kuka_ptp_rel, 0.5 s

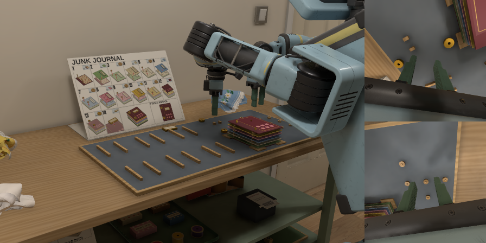R joints 124 26 -98 84 94 -84 -129, 571 -128 81, 0 0 -100, 11 -99 0, 36. L joints 135 15 -116 76 -70 73 105, 584 90 80, -1 1 -100, -77 64 1, 36. Torso joints 368. Base. Camera -486 1040 514, 76 -57 -32, -59 -81 3

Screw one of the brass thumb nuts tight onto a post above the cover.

L: PTP_REL {A1 -4.99, A2 -7.35, A3 -0.29, A4 -19.93, A5 2.79, A6 2.18, A7 7.67}
